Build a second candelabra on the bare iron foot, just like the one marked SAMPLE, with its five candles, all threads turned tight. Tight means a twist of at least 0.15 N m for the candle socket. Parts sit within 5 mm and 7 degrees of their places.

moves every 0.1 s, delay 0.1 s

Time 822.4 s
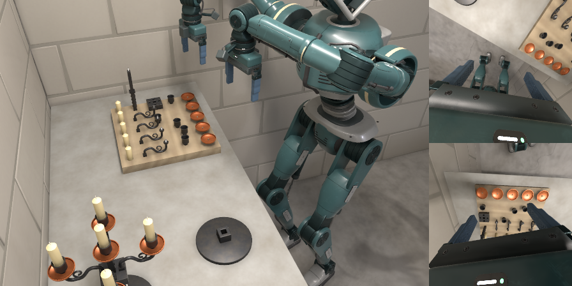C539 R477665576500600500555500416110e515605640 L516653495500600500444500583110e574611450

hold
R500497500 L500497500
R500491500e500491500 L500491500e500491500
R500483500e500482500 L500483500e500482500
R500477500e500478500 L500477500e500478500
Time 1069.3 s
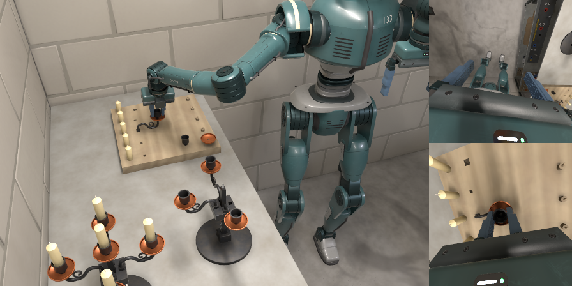C539 R442709549484595528595506531027e506641486 L618635462500600500401500489110e685593492

R506470495
R514473483
R520477470
R525475462501500499500e538493478
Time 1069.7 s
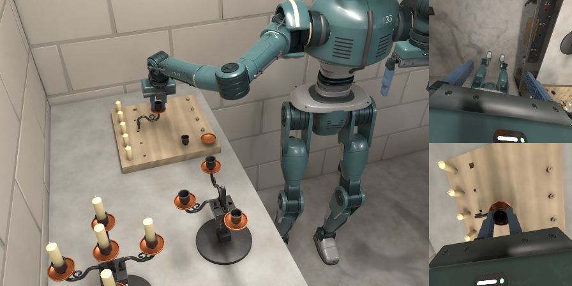C539 R444698546484595528595507531027e510637483 L618635462500600500401500489110e685593492

R527473459e541493480
R528472458501500499500
R528472458
R528472458500500499500
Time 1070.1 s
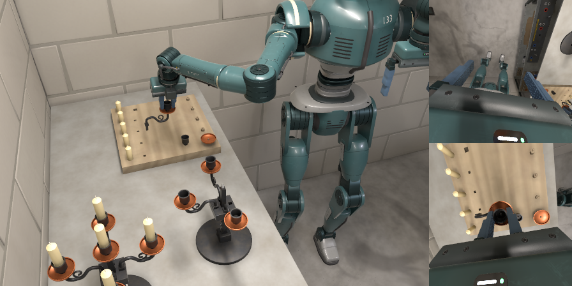C539 R456686528485594529595505531027e528633474 L618635462500600500401500489110e685593492

R528472458500500499500
R528472459
R528471458501500499500
R528472458
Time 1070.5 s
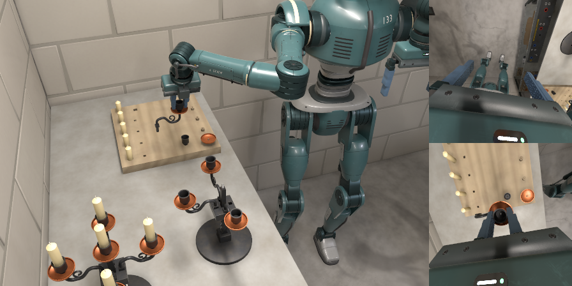C539 R469674510486595529595505531027e547628470 L618635462500600500401500489110e685593492

R528472457500500499500
R528472457500500499500
R527473459
R525474461500500499500
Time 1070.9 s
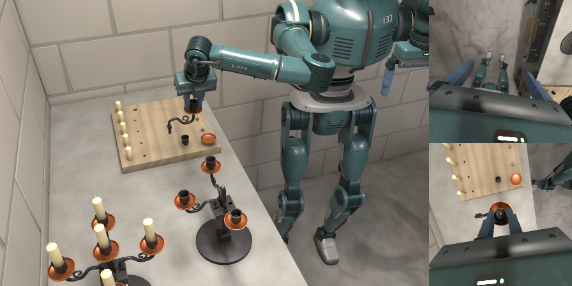C539 R481661491487594530595503531027e562624470 L618635462500600500401500489110e685593492

R521479468
R516485476500500499500
R509490486
R503496495
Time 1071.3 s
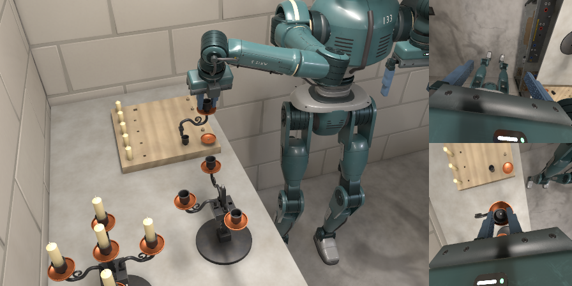C539 R491652477488595530595502531027e569620472 L618635462500600500401500489110e685593492

R500499499
hold
hold
hold
R500500500e502489502
